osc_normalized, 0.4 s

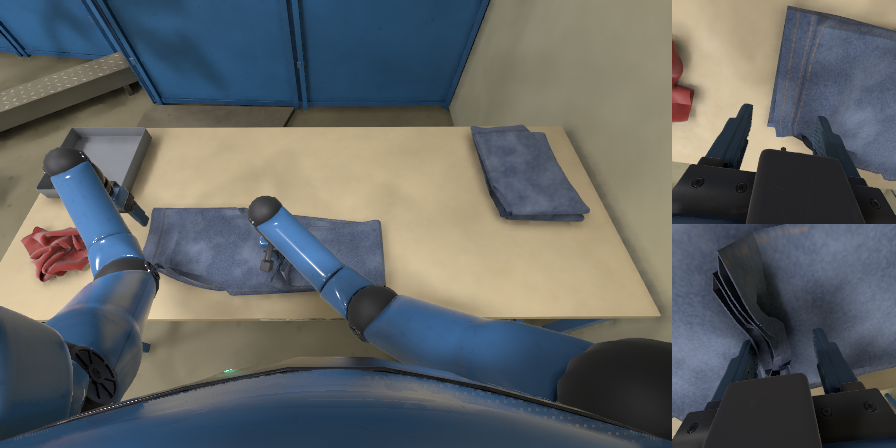R 454 131 844, 0 -11 -99, 0 -99 11, 61. L 522 559 921, -1 0 -100, 0 -100 0, 66. Base. Head 0 60. Camera 97 1 1641, 50 0 -87, 0 -100 0

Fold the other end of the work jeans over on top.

[0.000, -0.047, 0.037, 0.172, -0.001, 0.001, -0.76, 0.000, 0.000, 0.000, 0.000, 0.000, 0.000, -0.40, 0.000, 0.000, 0.000, 0.000, 0.000]
